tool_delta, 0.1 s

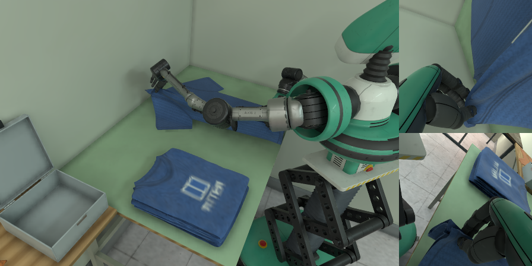R 369 676 895, 0 100 0, -49 0 -87, 1, tips 15 42 122, 16 59 125, 4 57 125, -13 54 122, -28 54 109. L -149 678 1140, -42 88 21, -38 4 -93, 1, tips 18 -38 125, 21 -56 126, 4 -51 127, -12 -47 122, -28 -49 109. Base. Camera 792, 5 63 77, 100 -8 0

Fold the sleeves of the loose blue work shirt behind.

R500499495500500500499t506532482i504480492m501490496r501499500l500500500 L497500496500499500499t499480492i499513495m500508496r500500500l500500500 B500500500
